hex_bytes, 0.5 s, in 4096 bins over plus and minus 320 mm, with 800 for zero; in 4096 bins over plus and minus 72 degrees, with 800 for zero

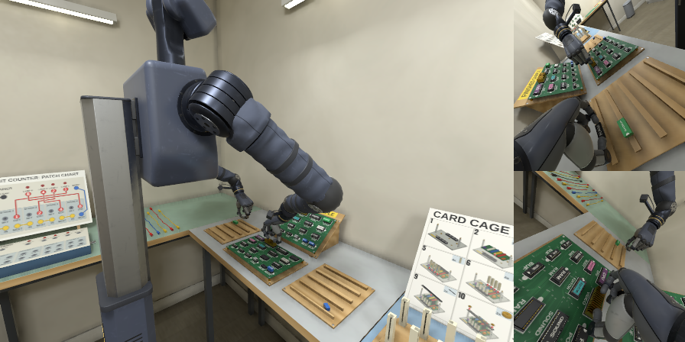R 61 479 925, 0 100 0, -62 0 78, 17, tips 17 24 105, 17 69 106, 7 44 72, -10 40 64, -21 39 58. L -76 475 1185, 0 100 0, -63 0 78, 15, tips 17 -25 107, 17 -66 108, 6 -45 63, -10 -42 56, -22 -42 51. Base. Camera 506, 0 18 98, 100 0 0

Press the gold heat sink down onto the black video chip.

83A71C7B77FB852866D5380181F7FE8037E27FE7FA7FF8038008008088008008009345187C07FE80280EFFF8008008008008008008008008008037F97FD800800800800800800
